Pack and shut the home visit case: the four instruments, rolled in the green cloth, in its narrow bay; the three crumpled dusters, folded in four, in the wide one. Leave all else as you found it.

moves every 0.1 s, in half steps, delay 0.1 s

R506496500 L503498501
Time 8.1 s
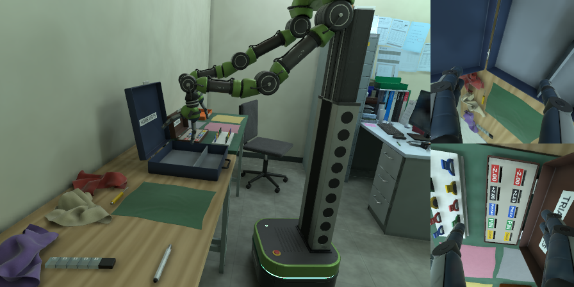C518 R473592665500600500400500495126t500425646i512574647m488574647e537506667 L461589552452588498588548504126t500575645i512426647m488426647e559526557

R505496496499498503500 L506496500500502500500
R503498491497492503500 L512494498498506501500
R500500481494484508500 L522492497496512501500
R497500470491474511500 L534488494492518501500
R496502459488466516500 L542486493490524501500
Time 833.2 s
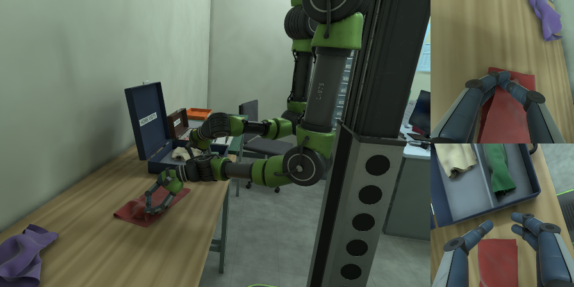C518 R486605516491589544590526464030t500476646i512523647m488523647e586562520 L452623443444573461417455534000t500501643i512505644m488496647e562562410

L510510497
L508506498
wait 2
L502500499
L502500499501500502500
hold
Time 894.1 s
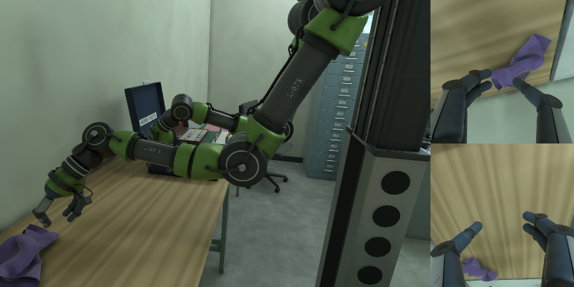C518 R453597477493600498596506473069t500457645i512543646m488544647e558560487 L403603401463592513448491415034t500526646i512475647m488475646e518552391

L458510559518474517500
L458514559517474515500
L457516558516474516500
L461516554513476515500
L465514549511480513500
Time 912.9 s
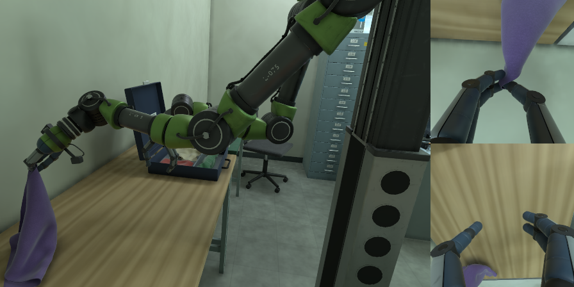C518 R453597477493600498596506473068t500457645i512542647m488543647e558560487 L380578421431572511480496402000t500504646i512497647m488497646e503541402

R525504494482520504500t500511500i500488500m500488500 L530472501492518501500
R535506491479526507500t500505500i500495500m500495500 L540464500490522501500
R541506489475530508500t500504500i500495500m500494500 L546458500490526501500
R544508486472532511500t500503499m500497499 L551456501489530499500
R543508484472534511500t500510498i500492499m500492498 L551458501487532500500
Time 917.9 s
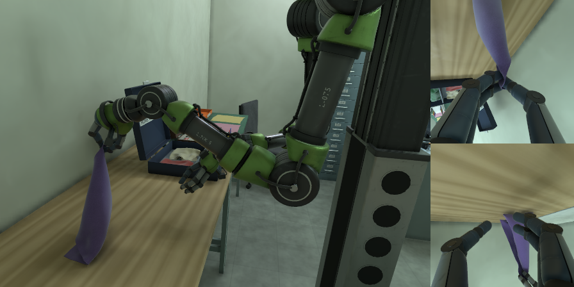C518 R478606460429565473536500407036t500473645i512526647m488526647e598559502 L429561425454576546411459478000t500503645i512497647m488497646e547561384

R483490524501482497500 L546472506499516503500
R483488526501482497500 L548472506501516502500
R481490525503480497500 L550476505501516502500
R481490525503480497500 L552478505501514502500
R479492521503478497500 L552480505501514502500
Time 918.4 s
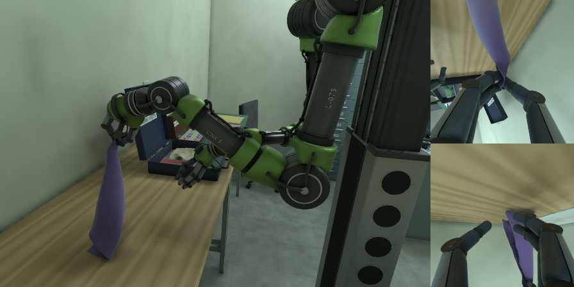C518 R475604464434567466546500411036t500473645i512526647m488526647e600558499 L437556426457575550410458487000t500503645i512497647m488497646e551561383

R479492521503478497500 L554482504501512502500
R479494519503476495500 L554484504500512500500
R477494520503476497500 L554486504500510500500
R478494517503478497500 L549486503499510503500
R480494515502482499500 L545490503501510502500
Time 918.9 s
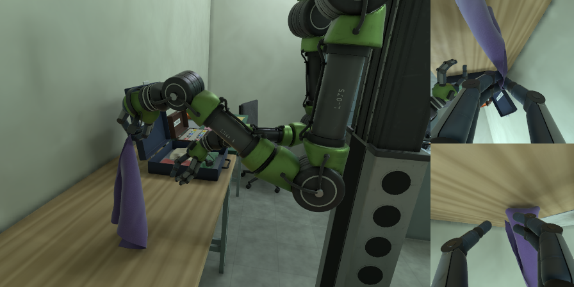C518 R470603468442570457560500420036t500473645i512526647m488526647e598559494 L447553427461575554410457495000t500503645i512497647m488497646e558562382

R487494511501486497500 L534492502
R492496507502490499500 L526494502
R495496506 L515496501500502500500
hold
hold
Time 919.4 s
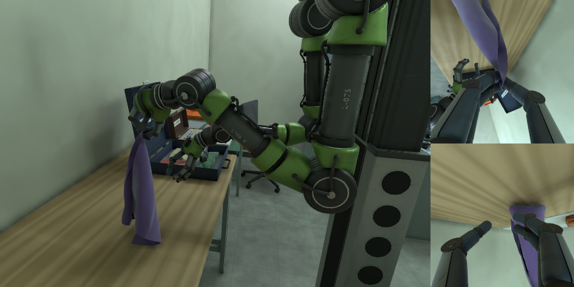C518 R467602470448571453568501426036t500473645i512526647m488526647e594560492 L454551427463574556410456498000t500503645i512497647m488497646e563562381

hold
hold
hold
hold
hold
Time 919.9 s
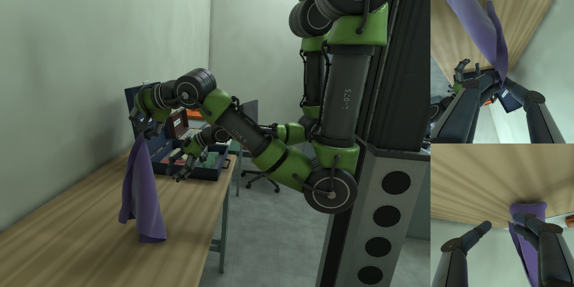C518 R467602470448571453568501426036t500473645i512526647m488526647e594560492 L454551427463574556410456499000t500503645i512497647m488497646e563562381

hold
hold
hold
hold
hold
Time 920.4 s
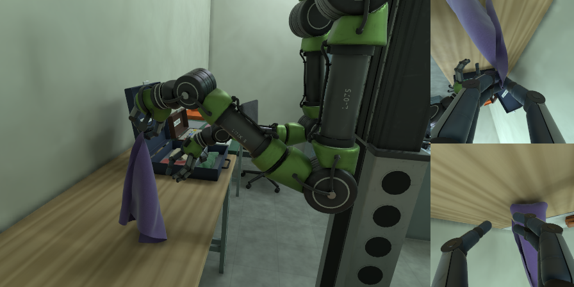C518 R467602470448571453568501426036t500473645i512526647m488526647e594560492 L454551427463574556410456499000t500503645i512497647m488497646e563562381

hold
hold
hold
hold
hold
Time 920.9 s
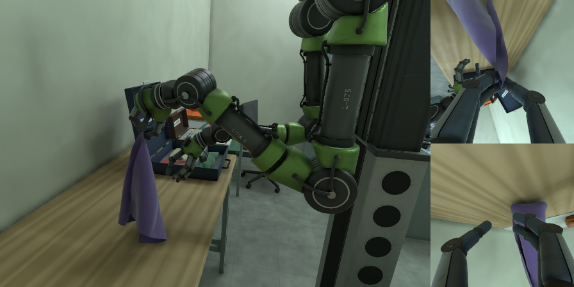C518 R467602470448571453568501426036t500473645i512526647m488526647e594560492 L454551427463574556410456499000t500503645i512497647m488497646e563562381

hold
hold
hold
hold
hold
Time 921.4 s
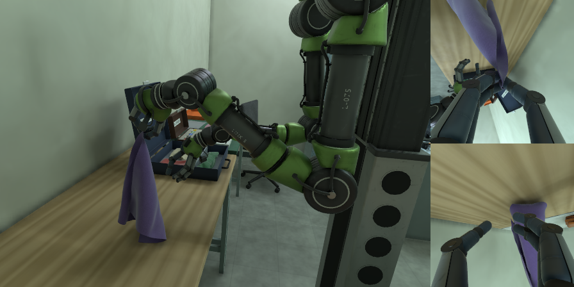C518 R467602470448571453568501426036t500473645i512526647m488526647e594560492 L454551427463574556410456499000t500503645i512497647m488497646e563562381

hold
hold
hold
hold
hold
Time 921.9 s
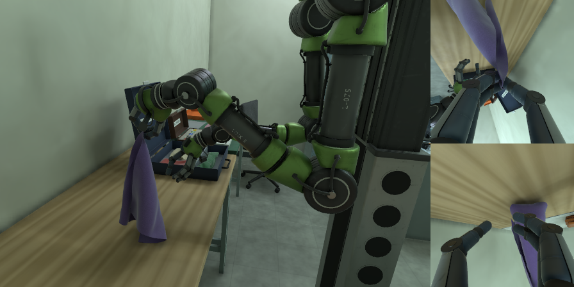C518 R467602470448571453568501426036t500473645i512526647m488526647e594560492 L454551427463574556410456499000t500503645i512497647m488497646e563562381

hold
hold
hold
hold
hold
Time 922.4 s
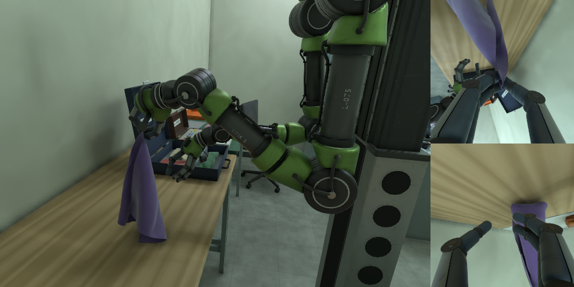C518 R467602470448571453568501426036t500473645i512526647m488526647e594560492 L454551427463574556410456499000t500503645i512497647m488497646e563562381

hold
hold
hold
hold
hold
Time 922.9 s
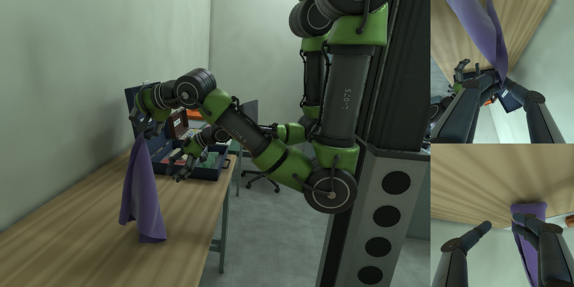C518 R467602470448571453568501426036t500473645i512526647m488526647e594560492 L454551427463574556410456499000t500503645i512497647m488497646e563562381

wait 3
R499500498500498500500t500501500i500497500m500498500
R495498497500494500500t500502499i500497499 L500498500
R486498496500490500500t500512496i500490497m500491497 L497498503
R479496494498486501500t500503499i500497499m500498499 L491500505
R470496493498482501500t500511497i500491498m500491498 L489500506500502500500
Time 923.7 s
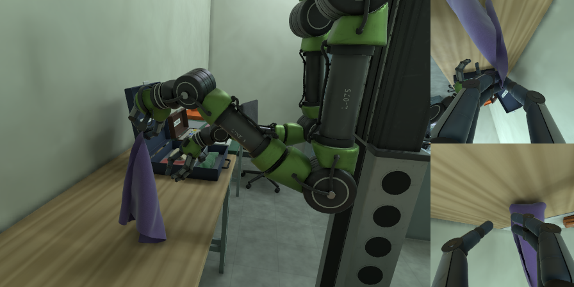C518 R466602470449571451570500429025t500479643i512521645m488521645e593560492 L453551428463574555410456499000t500503645i512497647m488497646e562562381

R466496492499480503500t500497503i500502502m500502502 L487500506
R464496493499478503500t500503500i500497500m500497500 L487500506
R463496491499478503500t500494503i500504502m500504502 L487500506
R463496491498478501500 L487500506
R463498491500478500500m500503501 L487500506
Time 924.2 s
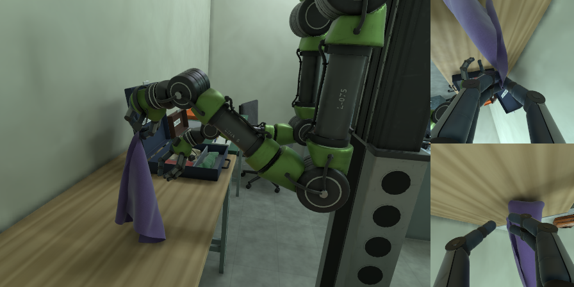C518 R459602468456570443579500439023t500480645i512519646m488520646e585561490 L450552429463575556410456499000t500503645i512497647m488497646e559562381

R463498489500478500500i500502500 L485500507
R463500489500480500500 L485500507500502500500
R465500488500480500500 L487500506
R465500488500482500500 L487500506
R467500488500482500500 L489500506
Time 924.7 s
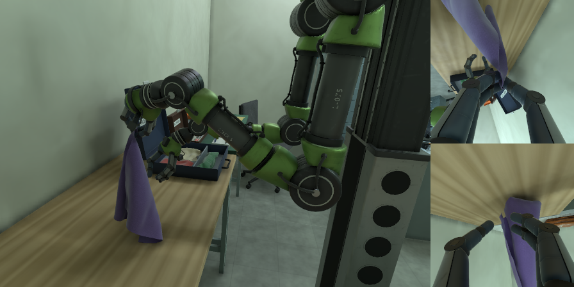C518 R451602465466570437588500453028t500477646i512522647m488522647e572561490 L447552430464575556410456500000t500503645i512497647m488497646e555562382

R471500488500484500500 L490500507
R479500492500488500500 L493500504
R486498496500492500500
R493498498
L502498499
